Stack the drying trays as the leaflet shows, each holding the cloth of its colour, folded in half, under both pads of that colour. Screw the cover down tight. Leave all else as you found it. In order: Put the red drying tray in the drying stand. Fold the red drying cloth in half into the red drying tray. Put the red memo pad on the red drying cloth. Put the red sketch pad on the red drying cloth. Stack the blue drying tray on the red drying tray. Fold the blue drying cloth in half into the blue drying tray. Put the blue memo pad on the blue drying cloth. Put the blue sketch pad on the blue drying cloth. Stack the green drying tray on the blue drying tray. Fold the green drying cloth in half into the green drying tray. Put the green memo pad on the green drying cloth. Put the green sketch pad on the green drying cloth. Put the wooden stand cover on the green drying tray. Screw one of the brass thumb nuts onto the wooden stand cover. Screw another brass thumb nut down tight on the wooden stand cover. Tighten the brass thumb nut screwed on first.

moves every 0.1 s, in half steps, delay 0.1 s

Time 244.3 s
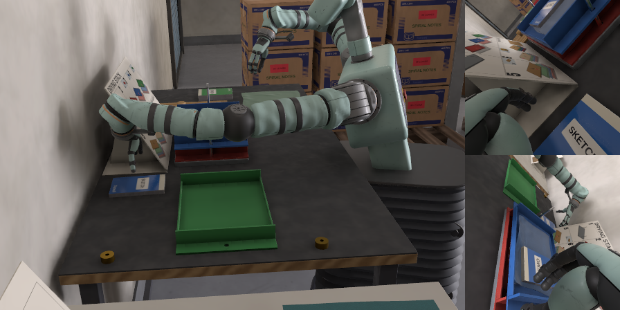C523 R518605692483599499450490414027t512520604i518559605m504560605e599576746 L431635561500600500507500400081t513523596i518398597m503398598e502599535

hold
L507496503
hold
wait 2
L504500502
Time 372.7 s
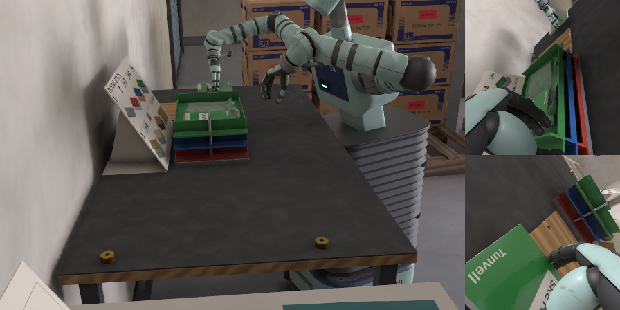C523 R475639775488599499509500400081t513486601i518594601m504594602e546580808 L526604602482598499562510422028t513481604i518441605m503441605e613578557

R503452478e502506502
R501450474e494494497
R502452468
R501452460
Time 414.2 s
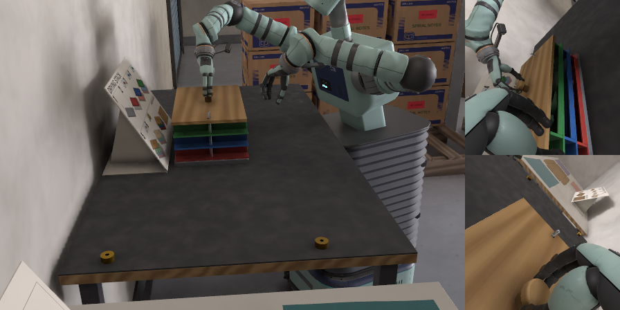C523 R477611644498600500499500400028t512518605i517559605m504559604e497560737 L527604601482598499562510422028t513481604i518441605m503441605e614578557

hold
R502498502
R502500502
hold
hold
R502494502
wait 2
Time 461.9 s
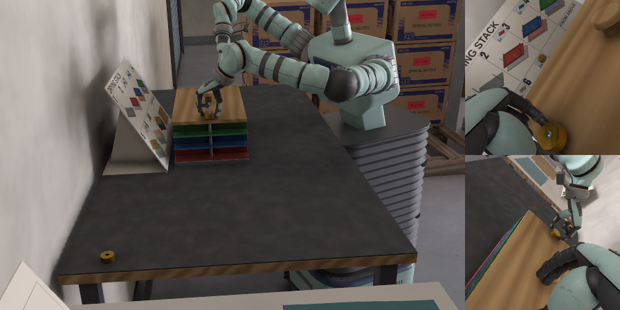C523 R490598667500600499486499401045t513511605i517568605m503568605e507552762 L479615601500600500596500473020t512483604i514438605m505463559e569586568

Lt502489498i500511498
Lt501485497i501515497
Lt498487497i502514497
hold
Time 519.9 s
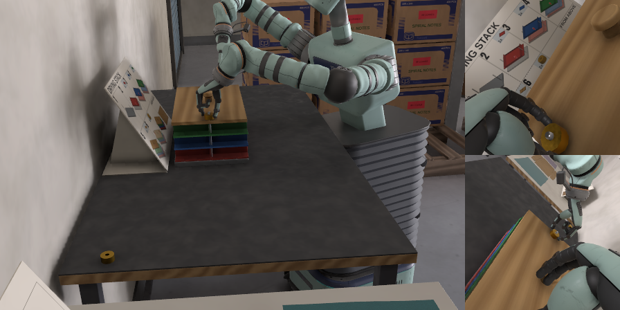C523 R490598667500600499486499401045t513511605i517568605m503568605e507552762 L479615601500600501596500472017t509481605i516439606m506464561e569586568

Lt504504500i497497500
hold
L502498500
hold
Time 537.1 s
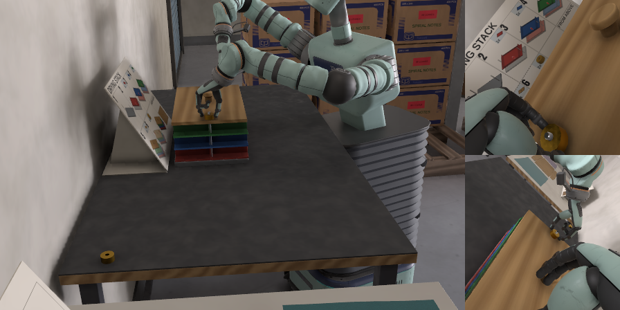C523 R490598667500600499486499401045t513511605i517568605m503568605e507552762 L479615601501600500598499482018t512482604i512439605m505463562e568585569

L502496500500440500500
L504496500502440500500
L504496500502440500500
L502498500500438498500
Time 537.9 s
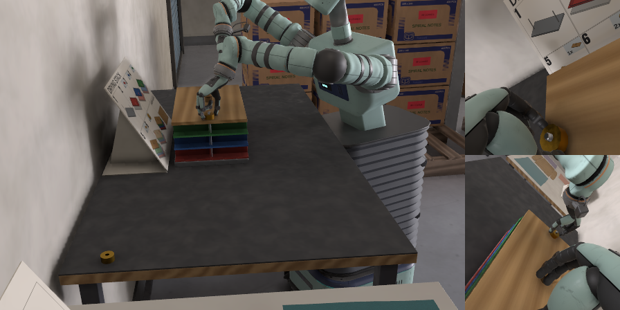C523 R490598667500600499486499401045t513511605i517568605m503568605e507552762 L479615601501600501574498567018t512482604i512439605m505463562e561573578

L502496500
hold
Lt501500501
hold
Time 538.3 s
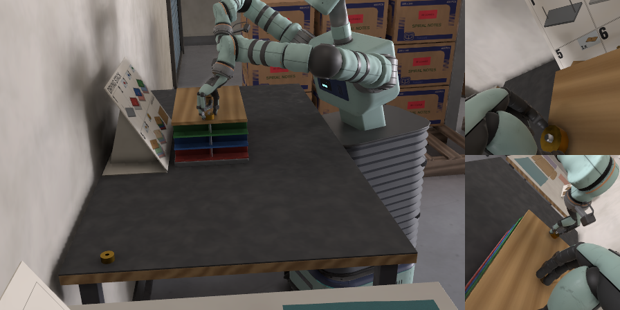C523 R490598667500600499486499401045t513511605i517568605m503568605e507552762 L479615601501600501570499572019t512483605i512439605m505463562e560573579

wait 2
Lt500496500i500503500
Lt500493500i500505500
Lt500498500i500505500
Lt500499499i500506500
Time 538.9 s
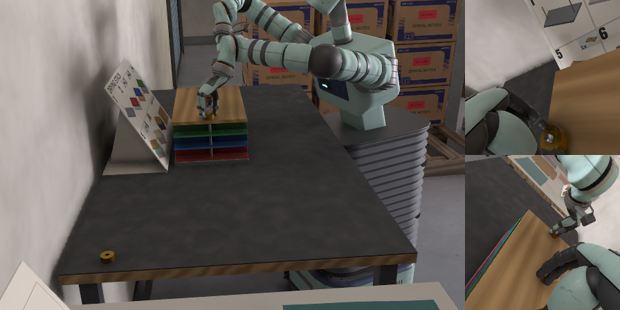C523 R490598667500600499486499401045t513511605i517568605m503568605e507552762 L479615601501600501570499572017t512482605i512442606m505463562e560573579

Lt501494498i501503499
Lt501488498i501508498m500500499
Lt502483496i502512496m500500497
Lt502483496i502513496
Lm500500497
Lm500500497
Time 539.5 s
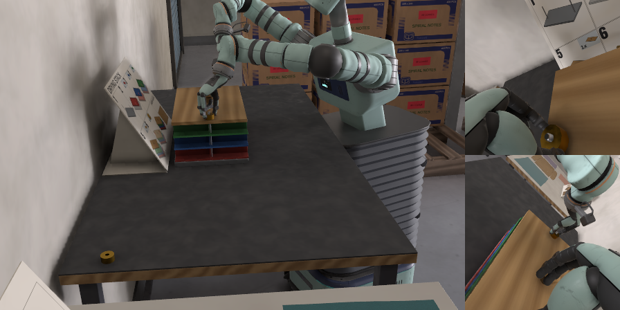C523 R490598667500600499486499401045t513511605i517568605m503568605e507552762 L479615601501600501570499572014t512480605i513444605m505463559e560573579

hold
L502496500m500500497
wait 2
Lm500500498
hold
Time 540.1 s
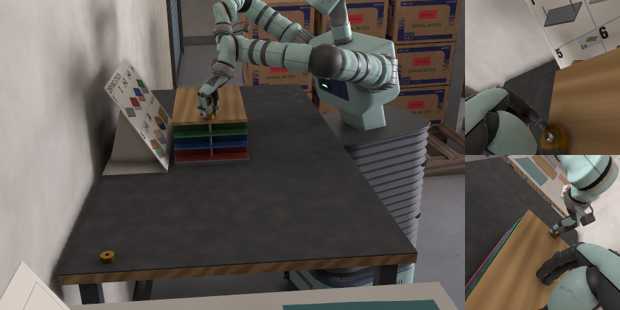C523 R490598667500600499486499401045t513511605i517568605m503568605e507552762 L479615601501600501570499572014t513480605i513444605m505463554e560573579

hold
L502496500500514500500
L502496500500544500500
L502496502502566502500
L504496500502572502500
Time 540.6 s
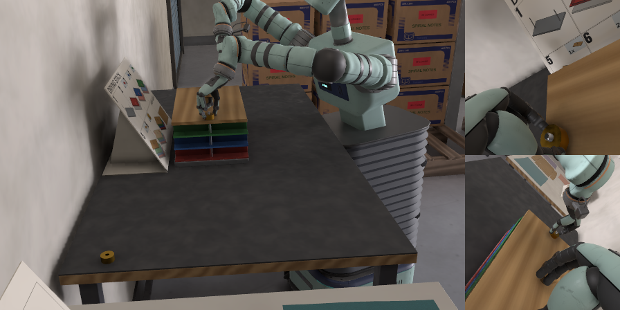C523 R490598667500600499486499401045t513511605i517568605m503568605e507552762 L479615601501600501587499549013t515479605i513444605m505463553e564577574

L504496498500574500500t497485496m500499499
L504498498500574500500
L502498500500572502500
L502496500500574502500t492488496
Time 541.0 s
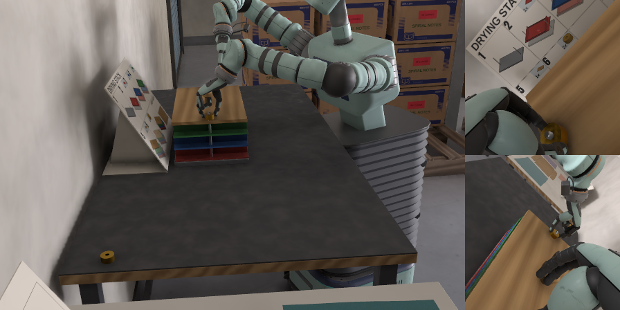C523 R490598667500600499486499401045t513511605i517568605m503568605e507552762 L479615601501600500600499496012t520477604i512443605m505462553e568585569

L502496500500574500500
L502498502500474500500t487489497i503515496
hold
hold
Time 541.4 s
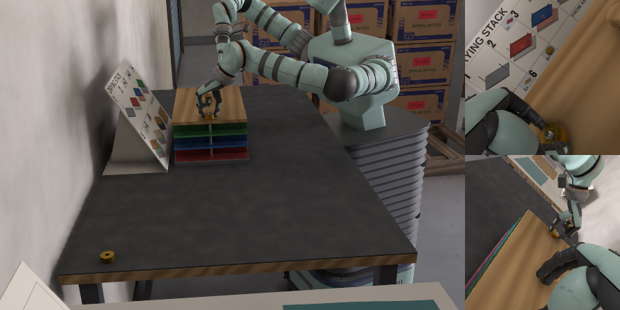C523 R490598667500600499486499401045t513511605i517568605m503568605e507552762 L479615601501600500600499494013t517478605i512443605m505462553e569585569

L502498498
hold
L502498498500500500500t495493498i502508498
Lt499499500i500501500
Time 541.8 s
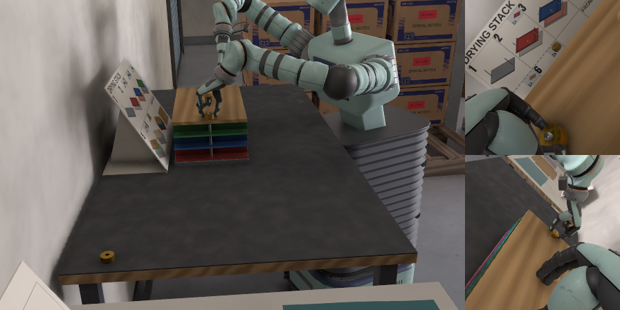C523 R490598667500600499486499401045t513511605i517568605m503568605e507552762 L479615601501600501600499495013t516478605i513443605m505462553e568585569

Lt500501500i500499500
Lt499501500i500498500
Lt499502500i500498500
Lt499502500i500498500
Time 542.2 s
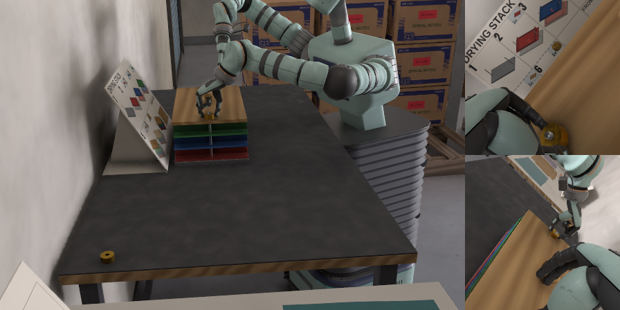C523 R490598667500600499486499401045t513511605i517568605m503568605e507552762 L479615601501600500600499495017t517481605i512440605m505462553e568585569

hold
hold
Lt498501500m500501503
Lm500501506
Lt497501500m500502506
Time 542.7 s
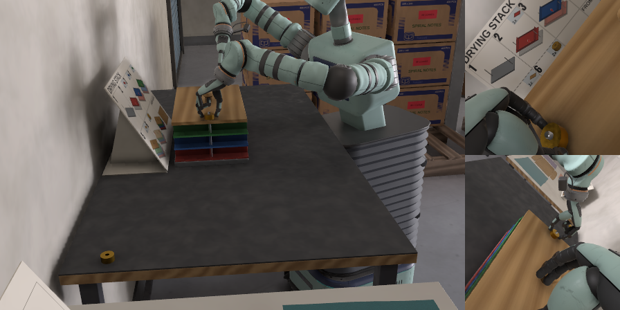C523 R490598667500600499486499401045t513511605i517568605m503568605e507552762 L479615601501600500600499495018t515482605i512439605m505463554e568585569

Lm500500505
Lm500500504
Lm500500502
L502496502500488500500m500500502
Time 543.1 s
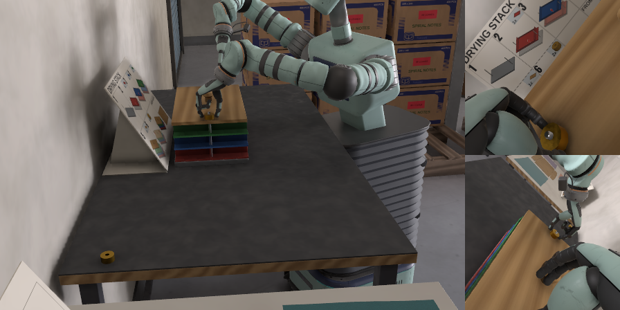C523 R490598667500600499486499401045t513511605i517568605m503568605e507552762 L479615601501600500600499495019t513483605i512439605m505464561e568585569

L502498502500464500500
L502496502500446500500
L504496502500440500500
L504496502500440500500
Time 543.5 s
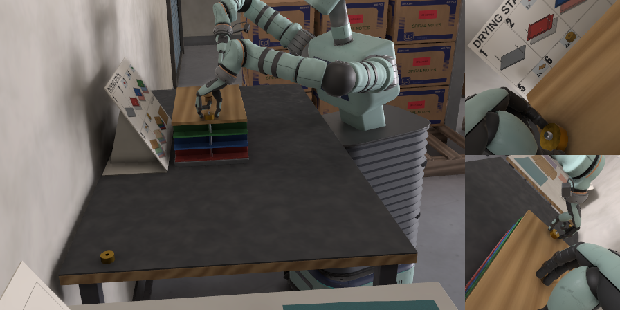C523 R490598667500600499486499401045t513511605i517568605m503568605e507552762 L479615601501600501597499524019t513483605i512439605m505464562e566580571

L502496500500440500500
L500496500500438500500
L502496500498438500500
L502496500498440500500
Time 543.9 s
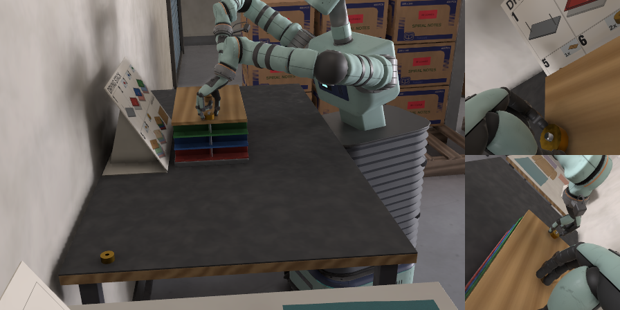C523 R490598667500600499486499401045t513511605i517568605m503568605e507552762 L479615601501600501576498565019t513483605i512439605m505464562e561574578

L502496502500452500500
L502498502500474500500
hold
hold
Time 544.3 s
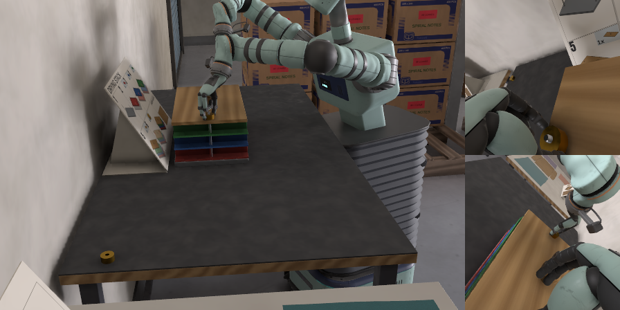C523 R490598667500600499486499401045t513511605i517568605m503568605e507552762 L479615601501600501554499584019t513483605i512439605m505464562e557571583

hold
L504496500
hold
hold
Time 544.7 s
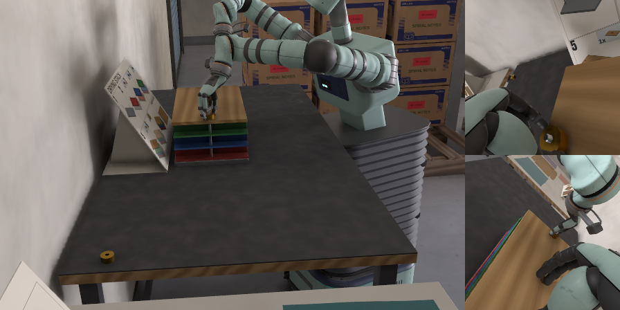C523 R490598667500600499486499401045t513511605i517568605m503568605e507552762 L479615601501600501554499584019t513483605i512439605m505464562e557571583

Lt500497500i500503500
Lt500494500i500505500
Lt500494500i500505500
Lt500499500i500505500
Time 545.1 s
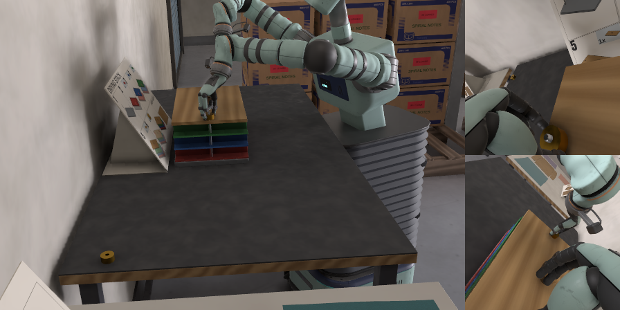C523 R490598667500600499486499401045t513511605i517568605m503568605e507552762 L479615601501600501554499584016t513481605i512442605m505464562e557571583

Li500506500
Lt500493499i501505499
Lt501487497i502509497m500500498
Lt501482495i502513495m500500497
hold
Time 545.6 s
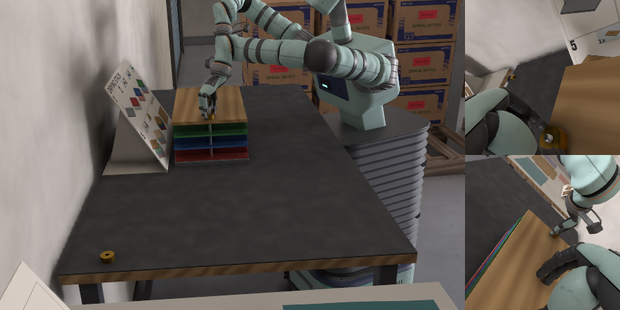C523 R490598667500600499486499401045t513511605i517568605m503568605e507552762 L479615601501600501554499584013t513480605i513445605m505464560e557571583

Lm500500497
hold
Lm500500497
hold
hold
Lm500500498
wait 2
Lm500499498
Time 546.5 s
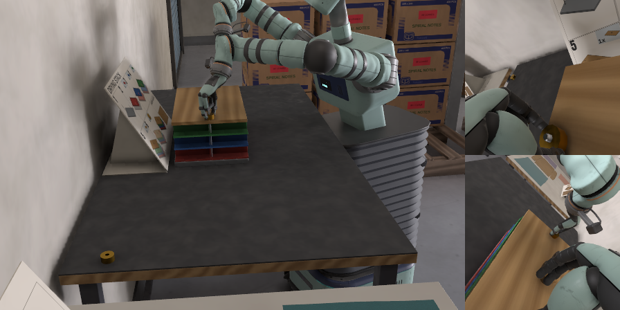C523 R490598667500600499486499401045t513511605i517568605m503568605e507552762 L479615601501600501554499584013t513480605i513445605m505463553e557571583

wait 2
L504496500500504500500
L504496500500514500500
L502496498500520500500
L502496498500520502500
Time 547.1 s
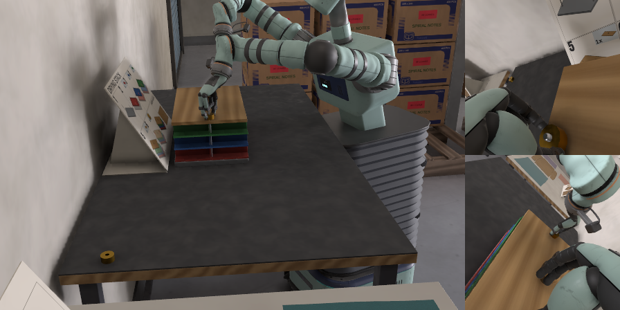C523 R490598667500600499486499401045t513511605i517568605m503568605e507552762 L479615601501600501560499580013t514479605i512444605m505463553e559572581

L504496500500520502500
L502496500500522500500
L502496500500522500500t497486496
L502496500500522500500
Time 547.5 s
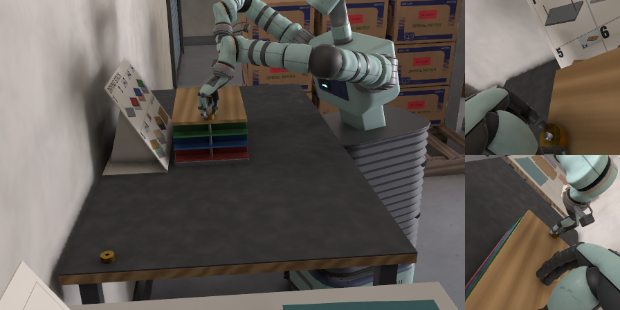C523 R490598667500600499486499401045t513511605i517568605m503568605e507552762 L480615601501600500572499570013t516479605i512444605m505463553e561574578

L504496500502522500500
L504496500502520500500
L502496502500514500500t493486496
L502496502500510500500
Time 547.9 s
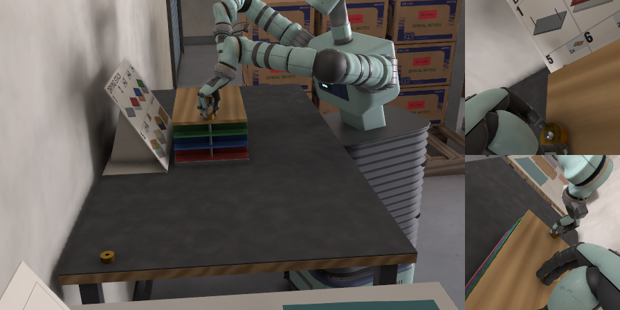C523 R490598667500600499486499401045t513511605i517568605m503568605e507552762 L480615601501600501581499559013t519479604i512444605m505463553e563576575

L502496502500500500500t491486496
hold
Lt490486496i503514496
hold
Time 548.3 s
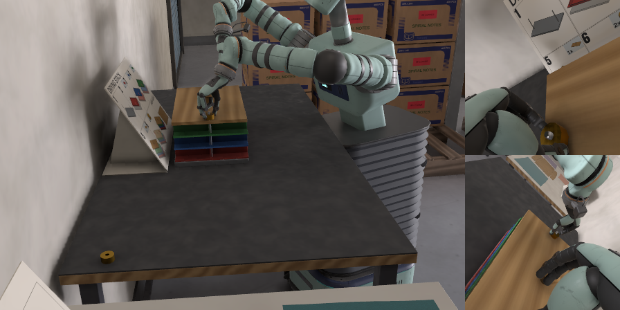C523 R490598667500600499486499401045t513511605i517568605m503568605e507552762 L480615601501600501581499559014t518479605i512443605m505463553e563576576

hold
Lt493487496
Lt495494499i501507499
Lt500501500i500499500
hold
Lt500502500i500499500
Lt499502500i500499500
Li500498500
hold
Lt500501500
Lt498501500m500501504
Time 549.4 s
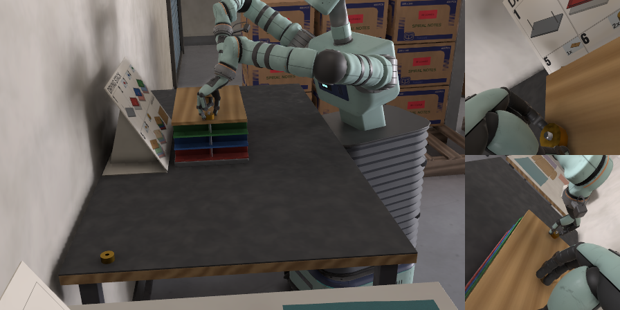C523 R490598667500600499486499401045t513511605i517568605m503568605e507552762 L480615601501600501581499558018t518482605i512440605m505463553e563576575

Lt496500500m500501506
Lt496500500i501500500m500500507
Lt497500500m500500505
Lt498500500m500500502
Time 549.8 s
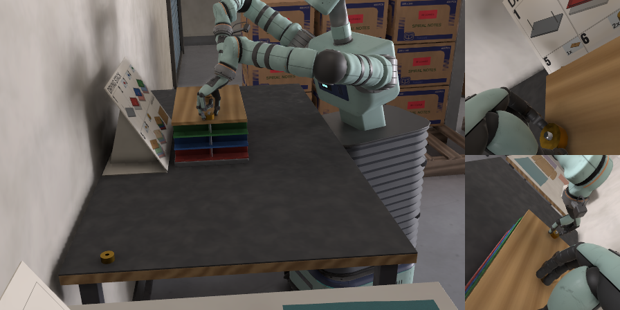C523 R490598667500600499486499401045t513511605i517568605m503568605e507552762 L480615601501600501581499558018t515482605i513439605m505464559e563576575

Li500499500m500500502
Lt499503500i500497500
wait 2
Lt499500500
L504494500t500503500i500496500
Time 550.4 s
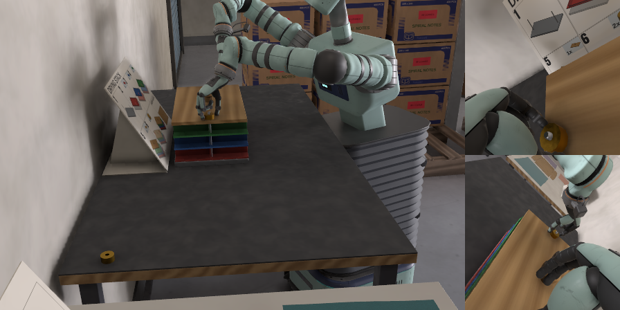C523 R490598667500600499486499401045t513511605i517568605m503568605e507552762 L480615601501600501581499558022t513485605i513437605m505464562e563576575

Lt500501500i499500500
L502490500t500505500i500496500
L502486500t500501500i500501500
L502482500t500505500i500495500
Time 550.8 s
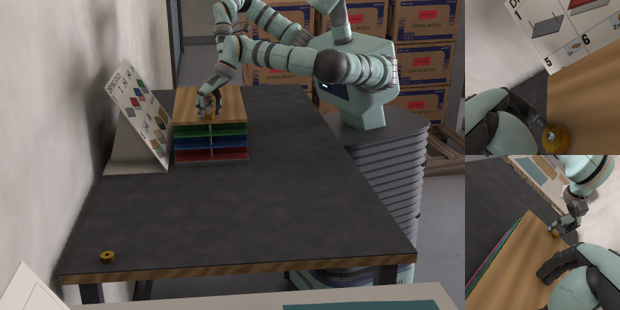C523 R490598667500600499486499401045t513511605i517568605m503568605e507552762 L480614601501600501581499558027t512488605i513434605m505464562e563575576

L502476500t501500500i500499500
L504472498t500504500i500495500
L506472497t500501500i501500500
L513472490500496500500t500504500i500497500
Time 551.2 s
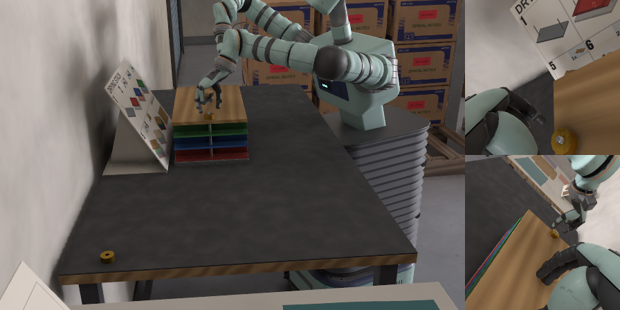C523 R490598667500600499486499401045t513511605i517568605m503568605e507552762 L480609601501600501581499558031t513491605i513431605m505464562e563573576

L520474480500492500500t500501500i500499500
L528476471500488502500t500503500i500497500
L537478462500486502500t500501500i500499500
L542478455498484500500t500503500i500497500
